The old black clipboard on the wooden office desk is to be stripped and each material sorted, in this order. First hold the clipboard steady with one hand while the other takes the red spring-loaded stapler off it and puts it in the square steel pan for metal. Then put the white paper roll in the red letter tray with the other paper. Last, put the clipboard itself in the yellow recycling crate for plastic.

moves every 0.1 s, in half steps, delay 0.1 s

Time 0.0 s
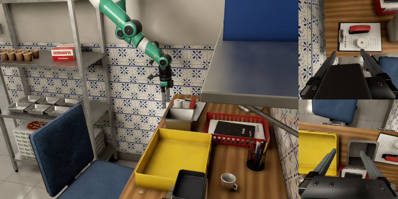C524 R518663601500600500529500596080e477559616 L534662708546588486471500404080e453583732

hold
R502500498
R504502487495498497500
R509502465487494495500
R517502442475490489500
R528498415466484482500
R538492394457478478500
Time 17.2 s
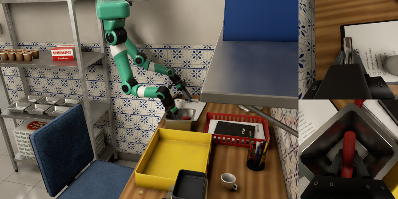C524 R540703616541589519542500409035e466647639 L568708711556580477461500408030e479634738

hold
hold
R500502500500500500519
hold
hold
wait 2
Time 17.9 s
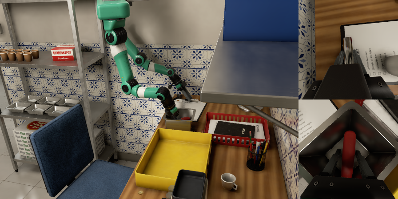C524 R540704616541589519542500409054e466647639 L568708711556580477461500408030e479634738

hold
R500496500
R498474500
R498444498
R496410499
R496388503500500500526
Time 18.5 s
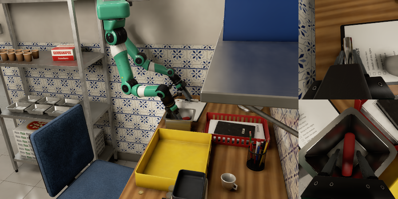C524 R540698616541589519542500409054e466647639 L568708711556580477461500408030e479634738

R496386531500494498500
R498400564501488496500
R502432600505480495500
R505464626509474492500
R506488640509472492500
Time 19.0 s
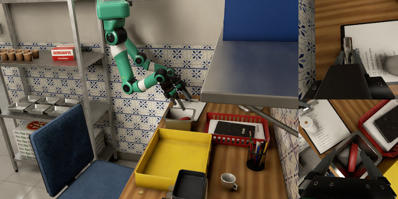C524 R540678626542588522548499413080e467647640 L568708711556580477461500408030e479634738

R505500646511472492500
R504508644509472492500
R506518642509474492500
R504532640509476492500
R505544636509478494500
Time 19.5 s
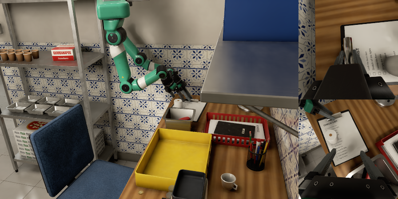C524 R541679656541584535564500423080e462649646 L568708711556580477461500408030e479634738

R503552626507480495500
R502552612505484495500
R502546589503488495500
R501534565504492497500
R502520538504494497500
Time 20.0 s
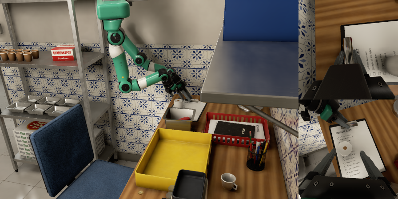C524 R542689679539582542573500432080e459649650 L568708711556580477461500408030e479634738

R500510518
hold
hold
hold
R503518504
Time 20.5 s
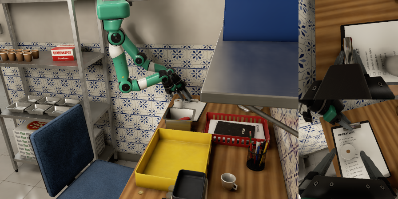C524 R542691683539581544575500433080e458649650 L568708711556580477462500408030e479634738

R505534507
R508550511498500500500
R511554512
R508552511
R506542509
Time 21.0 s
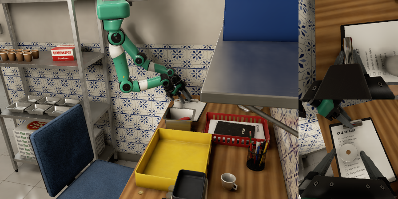C524 R543699685539581544575500433080e459649650 L568708711556580477462500408030e479634738

R503526505
R502512502
R500504500
R500502500500500500492
hold
hold
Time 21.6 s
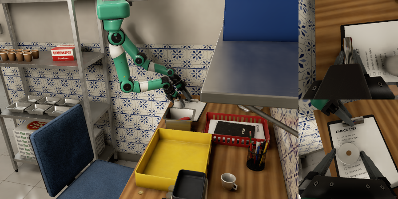C524 R544703685539581544575500433080e460649650 L568708711556580477462500408030e479634738

hold
R500500500500500500492
hold
R500500500500500500492
hold
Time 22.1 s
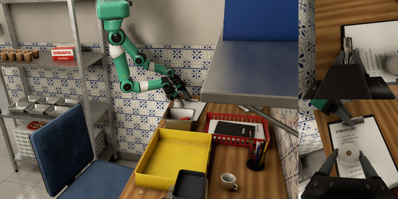C524 R544703686539581544575500433064e460649651 L568708711556580477462500408030e479634738

R498500500500500500492
hold
hold
hold
R503474495500502500500
R508446488500506500500
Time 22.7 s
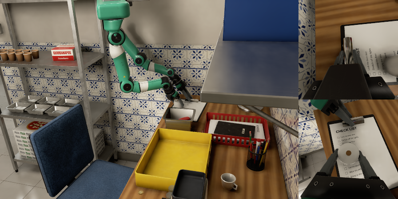C524 R544703686539581544575500433059e460649651 L568708711556580477461500408030e479634738

R519414472500510500500
R530400455500516500500
R545408430500520500500
R559430409500526500500
R568460392500528500500
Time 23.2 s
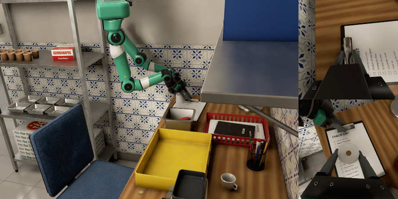C524 R548688679542581540569500428059e463649650 L568708711556580477461500408030e479634738

R572482383500530500500
R574494379500530500500
R576498379500530500500
R578498378498530498500
R578500378498532498500
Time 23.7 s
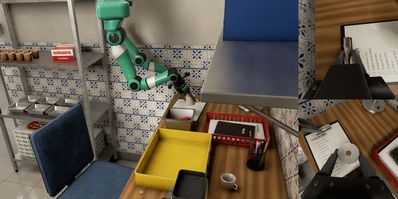C524 R563683655549581532553501415059e475646645 L568708711556580477461500408030e479634738

R575500377498532498500
R575500377498532500500
R575502377498530500500
R572510383500528500500
R560534402500524500500
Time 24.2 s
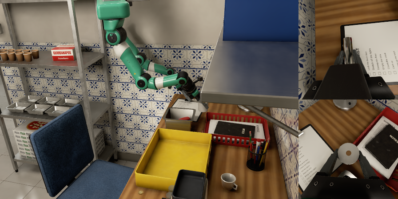C524 R579683630555581519533500406059e489639636 L568708711556580477461500408030e479634738

R545558428500518498500
R526566456498510498500
R512560477
R503546493
R500534500
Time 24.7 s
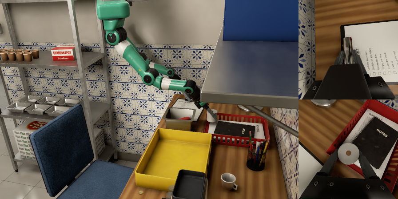C524 R588693615557581513522500402059e498630629 L568708711556580477461500408030e479634738

R498522500
hold
hold
hold
hold
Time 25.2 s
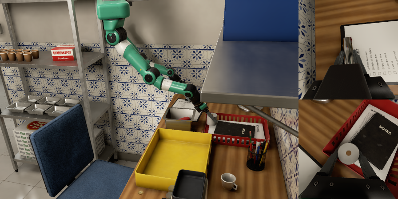C524 R588697615557581513522500402059e499629629 L568708711556580477461500408030e479634738

R500500502500500500517
hold
hold
R500500500
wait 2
R496486499
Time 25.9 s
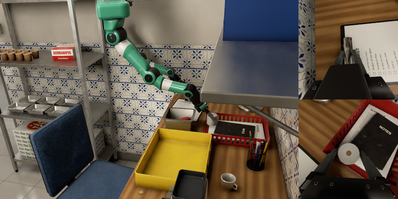C524 R588697615557581513522500402076e499629629 L568708711556580477461500408030e479634738

R487462496
R470434494
R447412490500498500500
R420408488502494498500 L500490500
R395420486503490495500 L502468498
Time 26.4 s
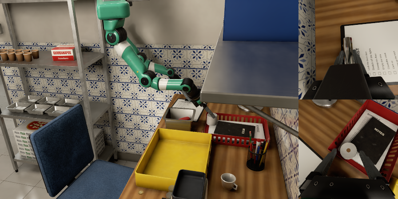C524 R583686614558581513522500402076e494634630 L568708711556580477461500408030e479634738

R379436488503488495500 L513438493497498496500
R371448487503486493500 L528408488494496491500
R369452488503486493500 L547392482491494485500
R367456488503484493500 L561390480493488485500
R371458487503484493500 L569398478493484487500
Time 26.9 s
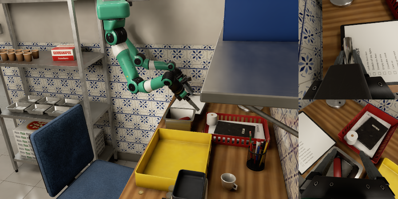C524 R557673611560578519530500405076e476643632 L573693709560577477464500407030e477635738

R379460488503486493500 L573410479496480491500
R396464490503488495500 L566428483497482495500
R417472492504490497500 L553444487497486496500
R446482495502492498500 L535464491495490497500
R471492498 L518480496
